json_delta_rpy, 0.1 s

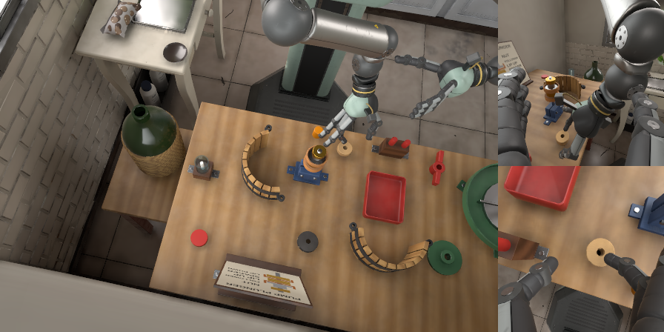R 423 122 67, 49 18 -85, 35 -94 0, 58, tips 0 -38 145, 23 100 131, 0 37 146, -23 100 131. L 364 186 281, 33 -94 -7, -94 -33 -3, 126, tips 0 76 145, 23 -74 147, 0 -74 147, -23 -74 147. Camera 950 -135 1089, -34 -3 -94, -19 98 3

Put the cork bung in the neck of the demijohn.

{"right": {"position": {"x": 3.3, "y": -3.7, "z": -1.9}}}
